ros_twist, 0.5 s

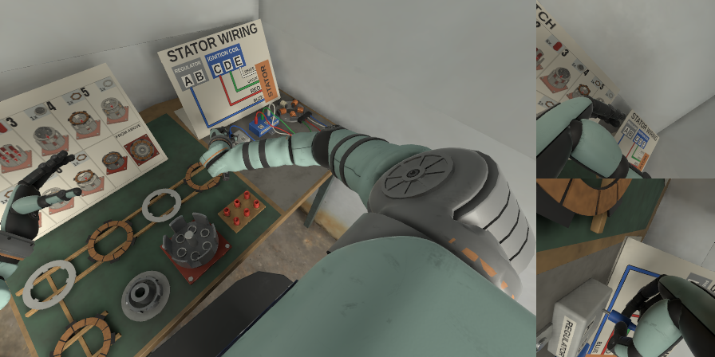R 573 -344 58, 21 -88 -42, 97 23 -1, 2, tips 15 29 90, 15 48 91, 6 38 53. L 470 44 286, -4 -98 17, -99 6 10, 81, tips 13 10 103, 18 -89 104, 3 -89 105. Base. Camera 85 -48 633, 40 -39 -83, -65 -76 5

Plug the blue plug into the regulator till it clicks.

right_twist: {linear: {x: 0.000, y: -0.001, z: -0.006}, angular: {x: 0.00, y: 0.00, z: 0.00}}
right_gripper: {position: 0.000}
right_thumb: {thumb_x: 0.003, thumb_y: 0.019, thumb_z: -0.013}
right_index: {index_x: 0.004, index_y: -0.018, index_z: -0.013}
right_middle: {middle_x: 0.000, middle_y: 0.000, middle_z: 0.000}
left_twist: {linear: {x: 0.000, y: 0.000, z: 0.000}, angular: {x: 0.00, y: 0.00, z: 0.00}}
left_gripper: {position: 0.081}
left_thumb: {thumb_x: 0.000, thumb_y: 0.000, thumb_z: 0.000}
left_index: {index_x: 0.000, index_y: 0.000, index_z: 0.000}
left_middle: {middle_x: 0.000, middle_y: 0.000, middle_z: 0.000}
cmd_vel: {linear: {x: 0.000, y: 0.000}, angular: {z: 0.000}}
